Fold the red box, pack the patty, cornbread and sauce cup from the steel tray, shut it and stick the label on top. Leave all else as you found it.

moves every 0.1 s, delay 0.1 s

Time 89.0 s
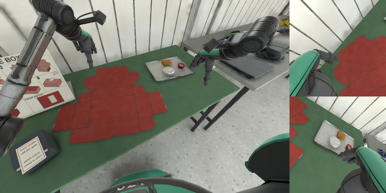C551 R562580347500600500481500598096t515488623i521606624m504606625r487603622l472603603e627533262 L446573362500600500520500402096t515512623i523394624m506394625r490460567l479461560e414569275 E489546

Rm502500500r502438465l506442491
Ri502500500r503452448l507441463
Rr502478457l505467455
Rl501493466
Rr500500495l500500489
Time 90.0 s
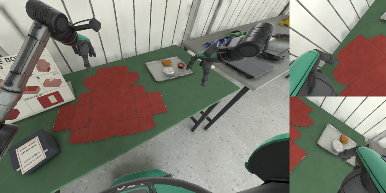C551 R559585349498600505468494595096t515490624i524602625m506605625r490540566l478539560e627533261 L441578358499600504508504400096t515510624i523401626m506396625r490460567l479461559e407574268 E489546

R485521506507482505500i500497500m500495500 L473526477505519500500t500496501i500499499m500504500r500500499l500501500
R485521507507482505500t500504500i500495500 L473527477505519501500t500497500i500499499m500505500
R486521507507481504500t500504500i500495500m500495500 L474527478505519501500t500498499m500505500r500500501
R486521507507481504500t500504500i500496500m500495500 L474527478505519501500t500497499i501499498m500505500
R485521508507482504500t500504500i500496500m500495500 L474527478505519500500t499496500i501502498m500505500
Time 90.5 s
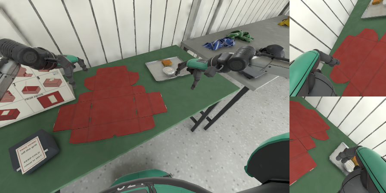C551 R551596353487598514439481577084t515497624i524596625m506598625r490540566l478539560e626542263 L428592347500599513473513404084t516502624i523404627m506403625r490460566l478461559e394579244 E489546

R485521508507482504500t500505500i500496500m500495500 L473526478505519501500t500495501i500496499m500503500r500500499l501499500
R486521507507481504500t500505500i500496500m500495500 L474525480505519501500t500497500i500497499r500500499
R486521507508481504500t500502500i500499500m500499500 L474523483505518501500t500496500i500503499m500505500r500501500
R486521508508482504500t500509500i500495500m500495500r500500498l501500499 L472524485505518500500i500510499r500500501
R487521508507482504500t500503500i500496500r500499500l501500500 L469525486506519498500t500496500i500510500m500505500
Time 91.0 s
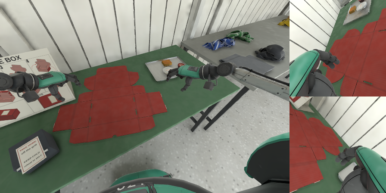C551 R543607357475595520420468550073t515504625i524591625m506592625r490540566l478539559e621560267 L414604337504597522443520420074t515497624i524407625m506409625r490460566l479461559e387577227 E489546

R487520508507481504500t500504500i500495500m500495500r500499500 L465526488508519496500t500495500i500505500m500505500
R486521508507481504500t500503500i500495500m500495500r500500501 L461526490508518495500t500497500m500502500
R486520508508481503500i500495500m500495500 L460525493508518494500t500490500i500504500m500505500r500500498l500500499
R488519508508482503500t500504500i500495500m500495500 L461523496509518494500t500498500r500500499l500501500
R490518506507483503500t500504500i500496500m500495500 L466522498509518494500t500496500i500505500m500505500
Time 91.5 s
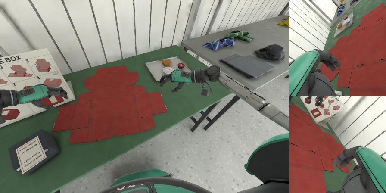C551 R536617361462590521411458517058t515510625i524583625m506584625r490540566l479539560e608578273 L395617333522592532424537446058t515488625i524415625m506415625r490460565l479461559e390581229 E489546

R491518505506484503500i500498500m500498500 L471522499509518495500t500501500i500501500m500501500r500500501l500500501
R490524504504489502500t499500500 L480526499506513497500t500493500i500503500m500503500r500500499l500500499
R490532503t500503500i500498500m500498500 L488531500t499500500i500501500m500501500r500500501l500499500
R493532501t500511499i500494500m500494499r500500497l500501498 L495531500t500497500i500502500m500502500r499500500
R496524500t500501500i500499500m500499500r500500499l500501500 L500524500t500501500i500502500r500500501l500500501
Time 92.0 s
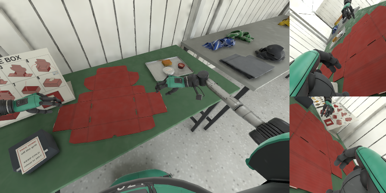C551 R531631362455587519411455500048t515515624i524578625m506579625r490540566l479539559e597585278 L386631332533587535419546464053t515487625i524418625m506418625r490460566l479461559e395580245 E489546

R498517500i500502500l500500501 L502517500
R499514500r500500501l500500501 L501513500i500501500
R500508500r500500501 L500508500500500500500
hold
R500500500 Lt500502500
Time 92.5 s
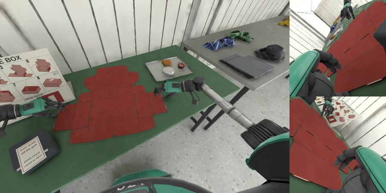C551 R530637363456588519411455500051t515514625i524580625m506580625r490540566l478539560e594587279 L386637333533587535418545464050t515485624i524420626m506419625r490460566l478461560e397581249 E489546

L501502500
Rt500499500 Lt500503500
hold
R500502500 Lt501503500
R500503500 Lt501504500
R500504500t500498500
hold
Rt501497500
Lt501504501
Rt501496500
R495502500 L503501501
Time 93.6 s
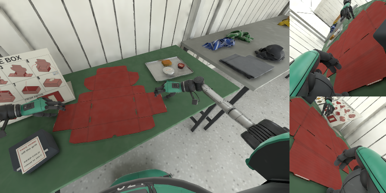C551 R530637363456588520411455500050t515515624i524580625m506580625r490540566l478539560e594587279 L386637333533588536418545464051t515486624i524420626m506419625r490460566l478461560e397581249 E489546

R491501499t501495500 L508501502t502505500
R487500497e500500500 L511501503
R488499497 L513500502
R498500498t502498501 L516500501t502501500
R511500499 L520501500
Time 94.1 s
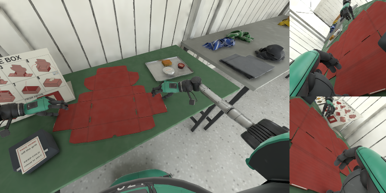C551 R527637362456588520410455500055t514510624i524580625m506580625r490540566l478539560e594587279 L391636334532588535418545464058t514493624i524420626m506419625r490460566l478461560e397584244 E489546

R521501499t502501501 L524502500t503496501
R524501500t502502501 L527502500t503494501
R525502500t502503500 L528502500t504494501
R525502500 L528502500t504493500
R524502499t503504500 L528502499t505492500e503507487
